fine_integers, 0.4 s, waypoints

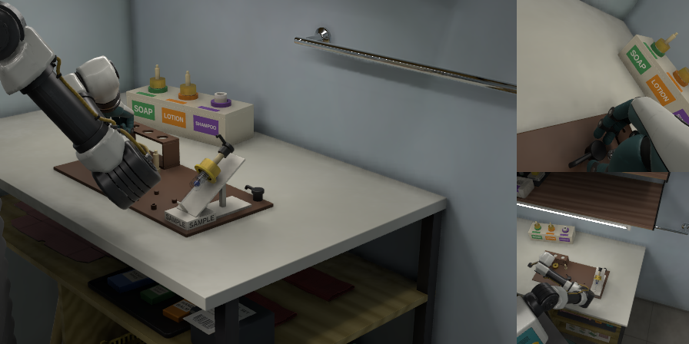R 424 -364 835, 0 0 -100, 96 -27 0, 27, tips 15 26 125, 24 67 125, 6 67 125, -10 40 66, -21 39 59. Base. Camera -1432 -339 1469, 92 -18 -35, -19 -98 0
42436,-36369,83521,25023,18991,74,2666,1466,2567,12470,2379,6720,12508,630,6746,12481,-994,4007,6580,-2147,3883,5943,0,0,0

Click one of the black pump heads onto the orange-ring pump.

42442,-36357,83541,25090,18860,-52,1563,1520,3114,12442,2380,6320,12508,629,6446,12494,-1001,4006,6586,-2121,3886,5953,-10,-6,-7
